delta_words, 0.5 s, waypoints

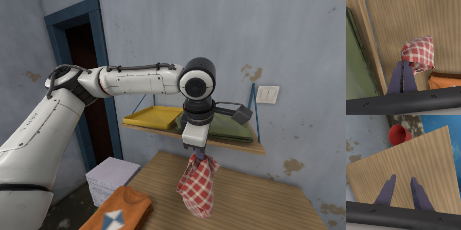R 380 423 35, 27 90 33, -69 42 -59, 39. L 91 233 322, 18 90 39, -37 43 -83, 4. Base. Head 39 17. Camera 1419, 0 30 95, 100 0 0

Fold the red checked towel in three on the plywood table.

R right 0 L right 1 tipaway 0 close 4 B500500500
